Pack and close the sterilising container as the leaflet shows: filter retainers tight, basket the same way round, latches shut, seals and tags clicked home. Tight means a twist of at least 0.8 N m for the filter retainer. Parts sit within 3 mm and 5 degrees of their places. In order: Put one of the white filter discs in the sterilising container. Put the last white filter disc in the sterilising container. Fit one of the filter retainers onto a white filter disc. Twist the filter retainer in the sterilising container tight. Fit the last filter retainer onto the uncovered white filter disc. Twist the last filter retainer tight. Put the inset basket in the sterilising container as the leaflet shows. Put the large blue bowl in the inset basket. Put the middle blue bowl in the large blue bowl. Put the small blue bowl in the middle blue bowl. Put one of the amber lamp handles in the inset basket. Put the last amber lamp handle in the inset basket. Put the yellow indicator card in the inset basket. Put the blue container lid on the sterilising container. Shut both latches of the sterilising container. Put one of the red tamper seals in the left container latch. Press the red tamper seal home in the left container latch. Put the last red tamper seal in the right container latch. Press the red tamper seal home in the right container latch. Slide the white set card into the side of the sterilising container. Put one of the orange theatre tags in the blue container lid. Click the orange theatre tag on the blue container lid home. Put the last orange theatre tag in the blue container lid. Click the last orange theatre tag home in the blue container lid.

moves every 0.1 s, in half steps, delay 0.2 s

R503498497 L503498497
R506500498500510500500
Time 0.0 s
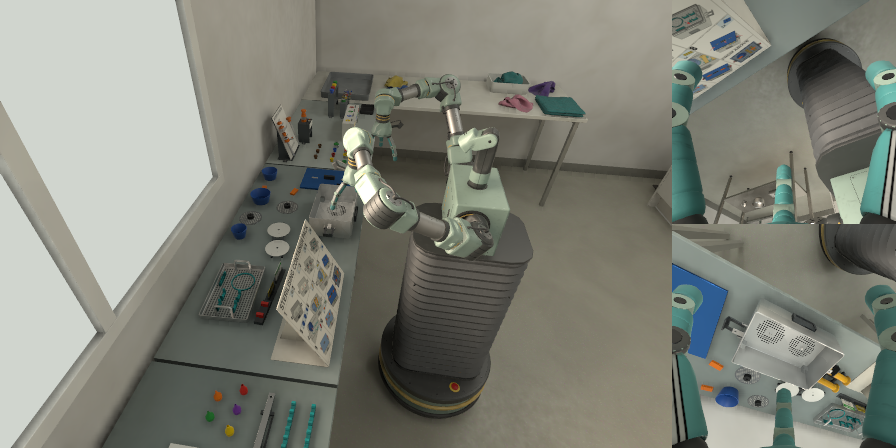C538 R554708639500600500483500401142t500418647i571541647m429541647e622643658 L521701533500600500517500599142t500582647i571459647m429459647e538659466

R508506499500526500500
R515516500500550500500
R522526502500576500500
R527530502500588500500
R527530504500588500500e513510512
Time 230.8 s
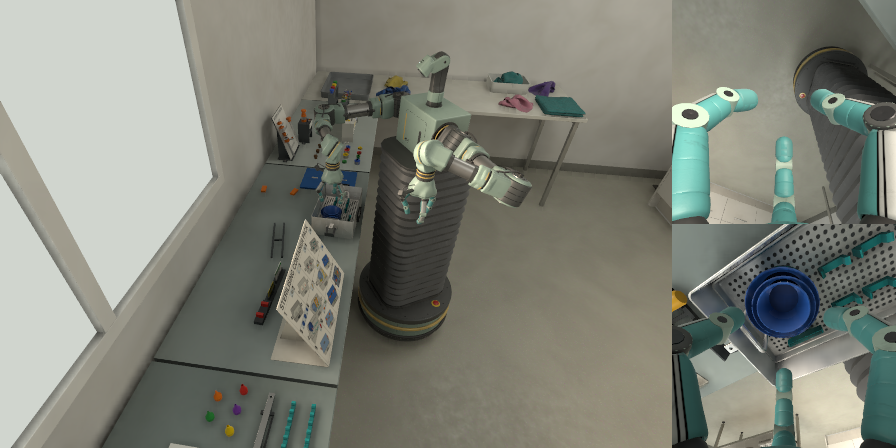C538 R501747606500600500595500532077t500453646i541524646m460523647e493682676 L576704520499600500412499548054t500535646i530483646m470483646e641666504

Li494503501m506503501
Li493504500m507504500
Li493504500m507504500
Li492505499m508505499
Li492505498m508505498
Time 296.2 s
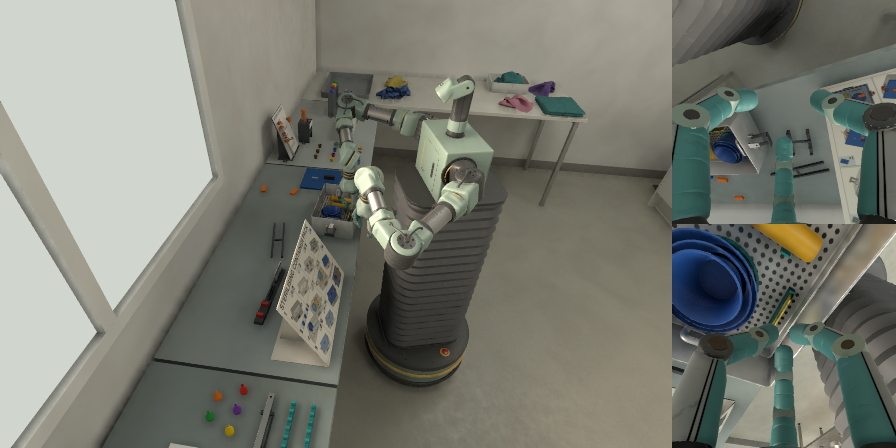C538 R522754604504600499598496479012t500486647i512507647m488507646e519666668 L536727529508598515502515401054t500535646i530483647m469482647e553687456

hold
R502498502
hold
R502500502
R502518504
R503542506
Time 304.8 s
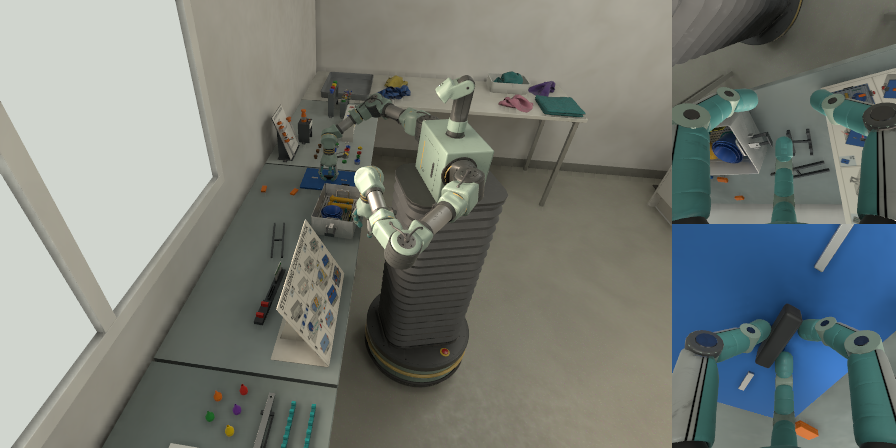C538 R497780700501600500485500401028t500478647i519511646m481511646e555682708 L536727529508599515502515401054t500535646i530483647m469482647e553687456

Ri496498500m504497500
Ri496498500m504497500
Ri496498500m504497500
Rt500500501i496498500m504498500
Ri496498500m505497500
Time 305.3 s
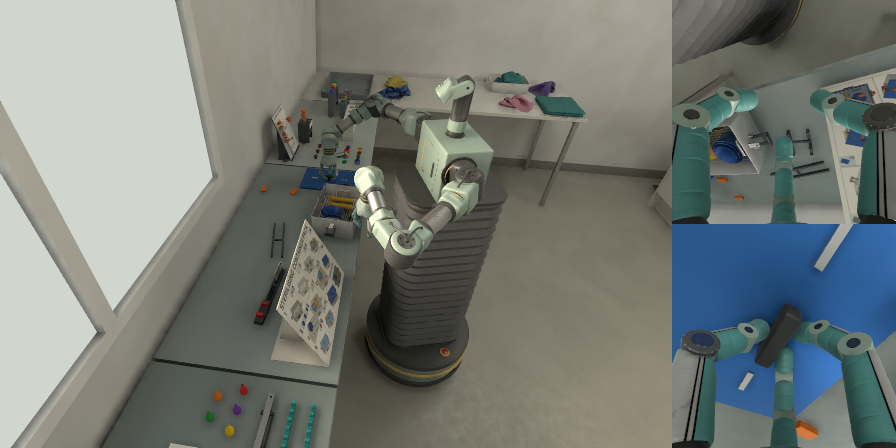C538 R497780700501600500485500401021t500477646i514508646m486508647e555682708 L536727529508599515502515401054t500535646i530483647m469482647e553687456

Ri496497500m505497500
Rt500500499i496497500m505496499
Ri500499500m506496499
Rt500508497i494496496m508495495
Rt500519492i482489487m518489486
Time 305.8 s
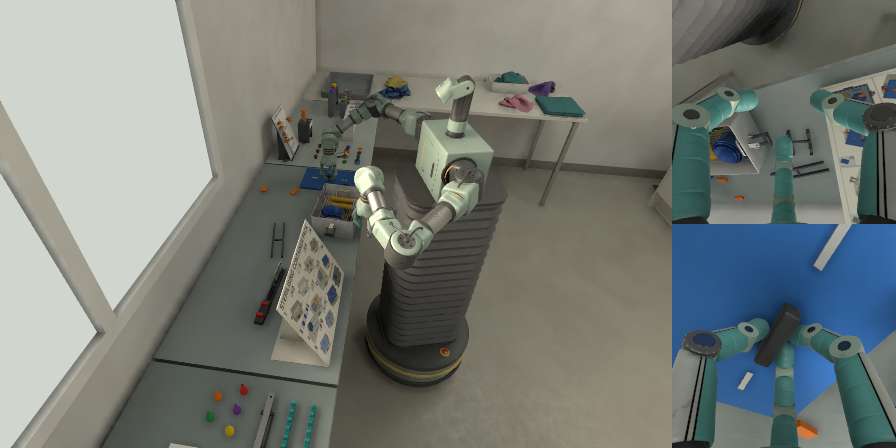C538 R497780700501600500485500401015t500476647i510506647m491506648e555682708 L536727529508599515502515401054t500535646i530483647m469482647e553687456

Rt500527486i473484477m526483476
Rt500528485i472483476m527482475
hold
Rm526481476
R502486498
R502472498
R502456498
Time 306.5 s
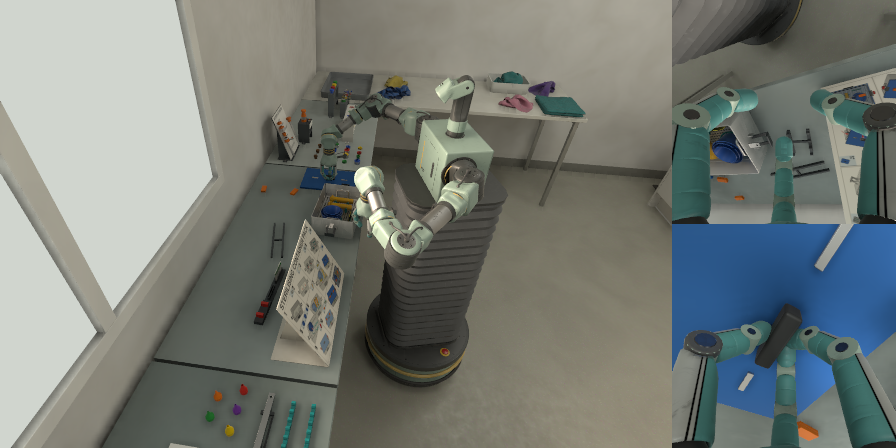C538 R497780700501600500485500401008t500479646i506505645m496505645e555682708 L536727529508599515502515401054t500535646i530483647m469482647e553687456

R502444498
R502434498
R502430498
R502436498m525480476
R502448498
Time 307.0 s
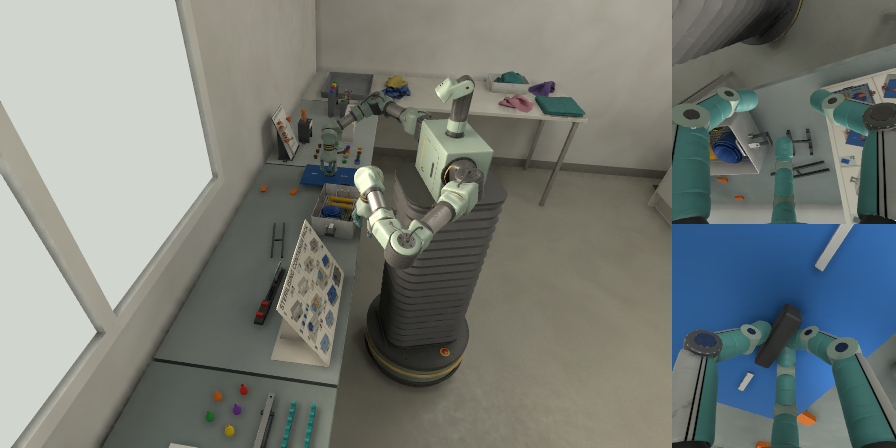C538 R497773700501600500485500401007t500479646i506505645m496505645e558679710 L536727529508599515502515401054t500535646i530483647m469482647e553687456

R504464498
hold
hold
hold
hold
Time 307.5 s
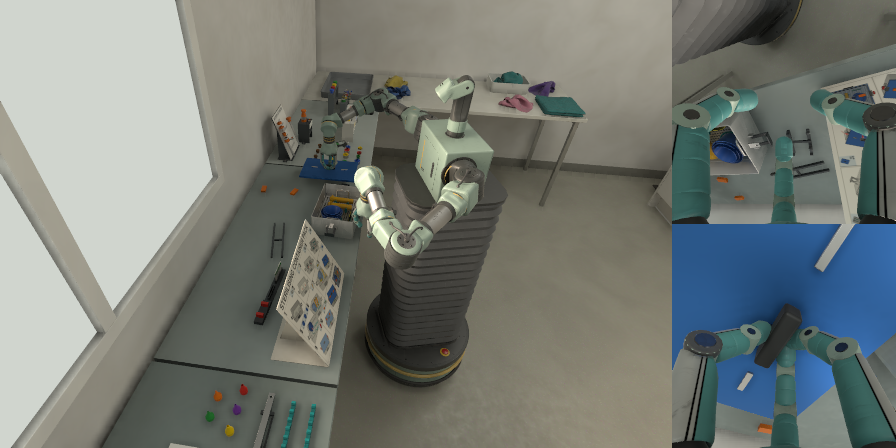C538 R497764700501600500485500401007t500479646i506505645m496505645e561676712 L536727529508599515502515401054t500535646i530483647m469482647e553687456

R501474494500498500500
R503456490500494500500m524479476
R506434473502482502500e506476501
R510428453502466502500e506474501
R514434429500448500500e496472496
R518450410500434500500
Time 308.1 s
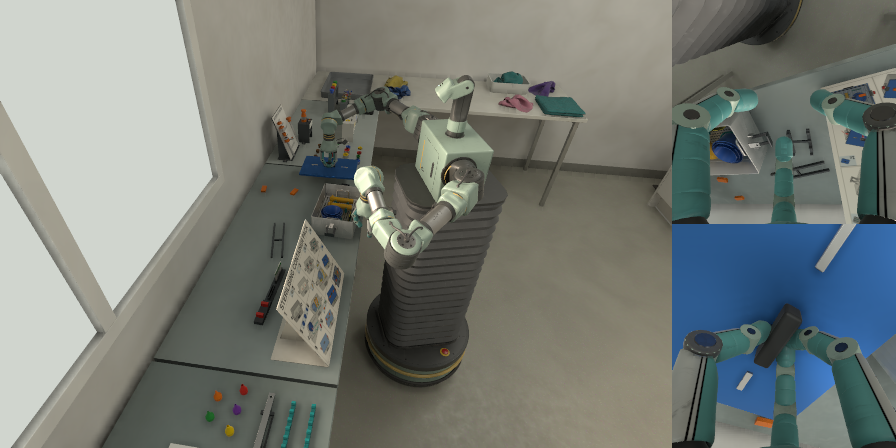C538 R497759699501600500489500401007t500479646i506505645m495505645e562674712 L536727529508599515502515401054t500535646i530483647m469482647e553687456

R519468398500424500500
R519482392500418500500
R518490390500416500500
R520494390500418500500
R520494388500418500500
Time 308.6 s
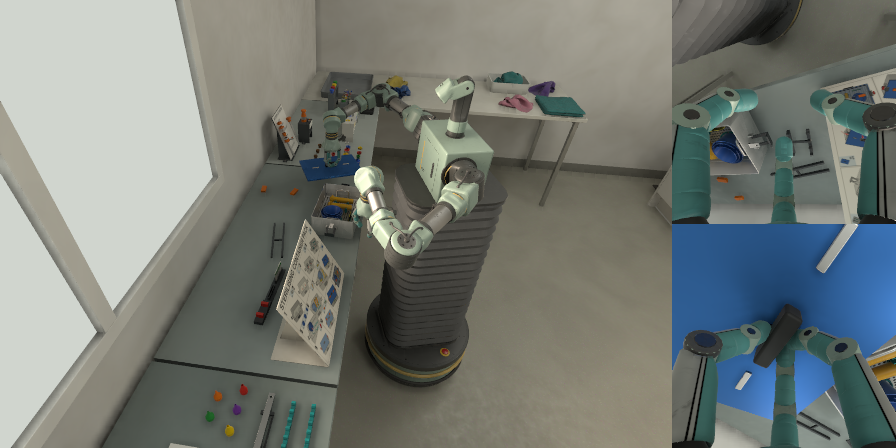C538 R500750680500600500537500407007t500479646i505505644m495504645e561670711 L536727529508598515502515401054t500535646i530483647m469482647e553688456

R522494388500420500500
R522494388500426500500e438480457
R520492388500436500500t501527485m524478476e433480450
R520492390500446500500e431480444
R520494390500456500500e430484438
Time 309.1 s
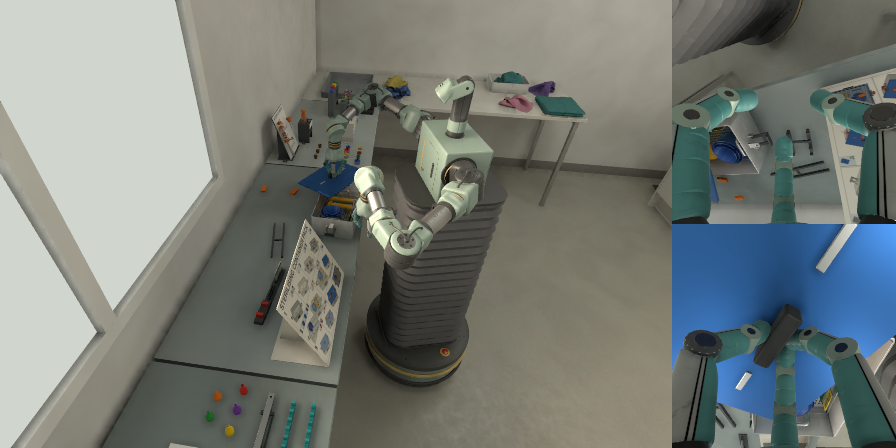C538 R504750656500600500584500445007t500479646i505505644m495504645e550667705 L536727529508599515502515401054t500535646i530483647m469482647e553687456

R520494390500466500500
R521494392500474500500
R519494400500482500500
R518494412
R514494431498494500500
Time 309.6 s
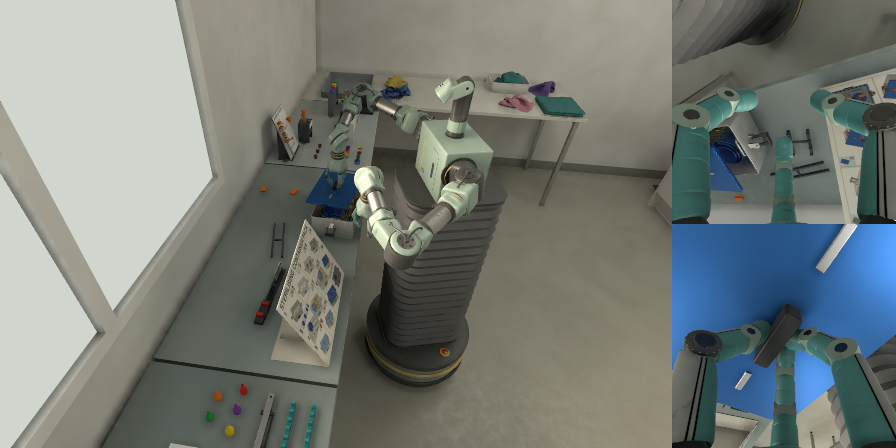C538 R508750633500600501597500475007t500479646i505505644m495504645e535664691 L536727529508599515502515401054t500535646i530483647m469482647e553688456

R512494451
R508494471t501527485m523477476
hold
hold
R502494500500500502500
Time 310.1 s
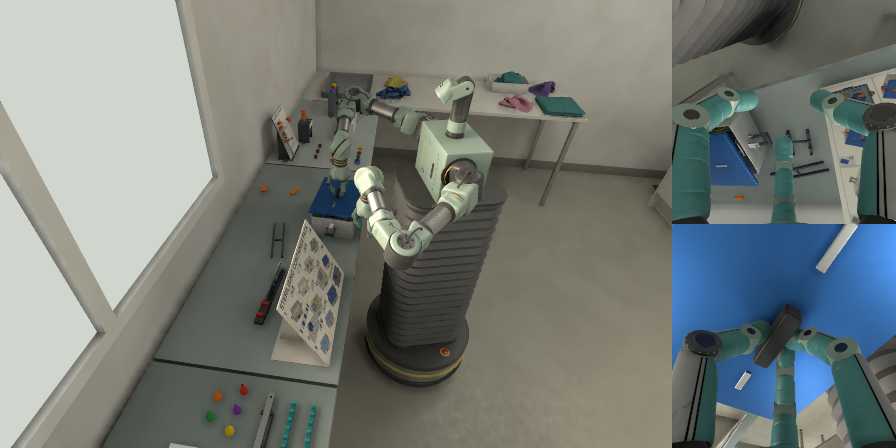C538 R510750618500600500598500481007t500479646i505505644m495504646e527664681 L536727529508598515502515401054t500535646i530483647m469482647e553688456

hold
hold
R504510504500496502500
R507526505500492504500
R507532505
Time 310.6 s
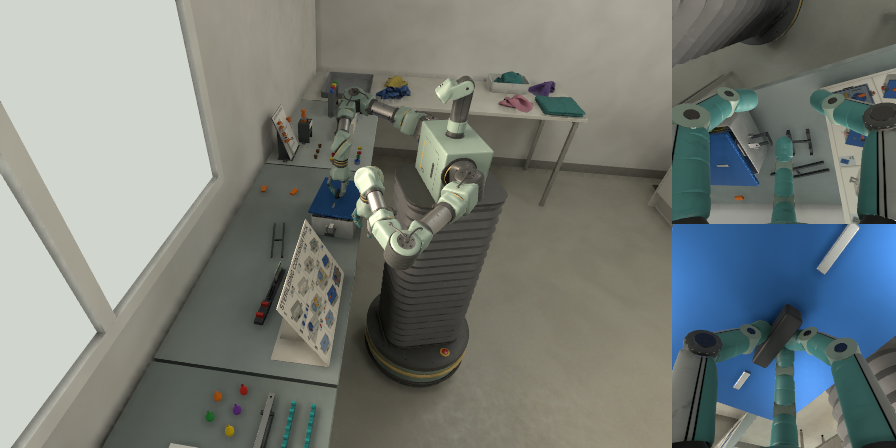C538 R510750618500600500598500481007t500479646i505505644m495504646e527665681 L536727529508598515502515401054t500535646i530483647m469482647e553688456

R504526504
R502520502500498502500
R502516500
Rt501527485m522477477
R502502498
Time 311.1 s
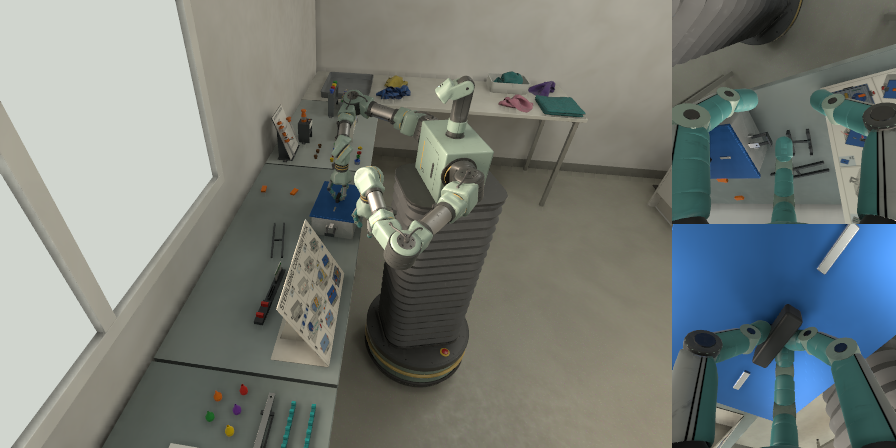C538 R511756619498600500599502484007t500479646i505505644m495504646e526668681 L536727529508598515502515401054t500535646i530483647m469482647e553688456

hold
hold
Rt501527485m528483474
R504504502t501521490i480487484m522486482
Rt500507497i493495495m508495495
Rt500499500i501500500m499500500
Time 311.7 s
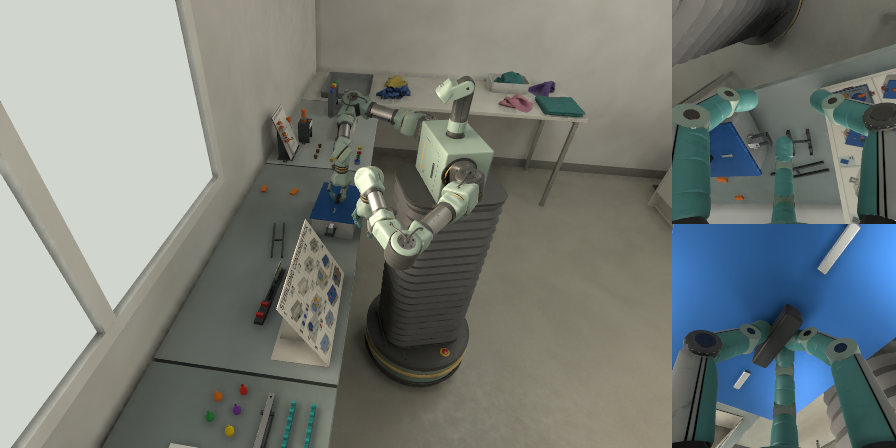C538 R510757618498600500599502485007t500479646i505505644m495504645e526669681 L536727529508598515502515401054t500535646i530483647m469482647e553688456

R504502502t500498500i502501500m498500500
Rt500497500i502501500m497501500
Rt500496500i503501500m496502500
Rt500494500i510505501m486507501
Rt500494501i511505502m484508501
